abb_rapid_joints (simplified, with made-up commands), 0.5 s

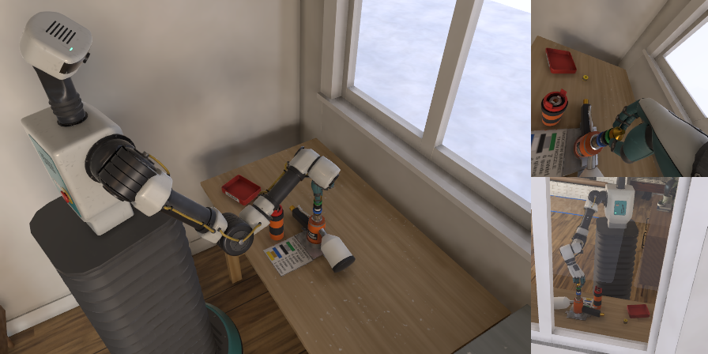R joints 28 19 85 42 -85 -38, 551 -292 241, 0 -1 -100, 76 65 -1, 17, tips 16 31 124, 23 63 125, 6 63 125, -10 42 56, -22 41 51. Torso joints 454. Base. Camera -225 -914 1213, 49 56 -66, 72 -69 -5
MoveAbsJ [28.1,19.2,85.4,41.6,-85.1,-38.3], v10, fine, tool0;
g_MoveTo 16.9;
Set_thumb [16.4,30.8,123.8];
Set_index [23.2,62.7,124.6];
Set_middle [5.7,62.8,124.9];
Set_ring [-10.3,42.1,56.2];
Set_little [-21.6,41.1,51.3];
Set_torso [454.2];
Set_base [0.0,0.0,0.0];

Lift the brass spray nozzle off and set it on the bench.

MoveAbsJ [51.1,16.8,48.3,47.8,-105.9,-94.0], v300, fine, tool0;
g_MoveTo 2.4;
Set_thumb [14.4,48.8,117.8];
Set_index [22.1,54.8,122.1];
Set_middle [5.5,53.0,121.1];
Set_ring [-10.5,42.3,55.9];
Set_little [-21.6,42.1,51.3];
Set_base [0.2,0.0,0.0];
